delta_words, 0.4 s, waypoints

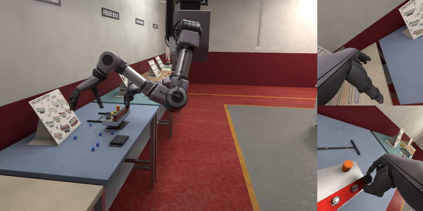R -236 497 1988, 1 100 0, -38 0 93, 16, tips 14 24 124, 22 68 125, 5 44 71, -11 40 63, -27 38 57. L -303 279 1100, 0 100 0, 100 0 9, 96, tips 15 12 123, 26 -105 124, 5 -106 125, -16 -106 122, -40 -102 103. Base. Camera 615, 0 24 97, 100 -1 0

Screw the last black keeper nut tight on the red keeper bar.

R left 3 up 1 away 1 ccw 55 close 1t500500500i500500500m500500503r500500502l500499503 L right 0 tipaway 0i500500500m500500500 B500500500
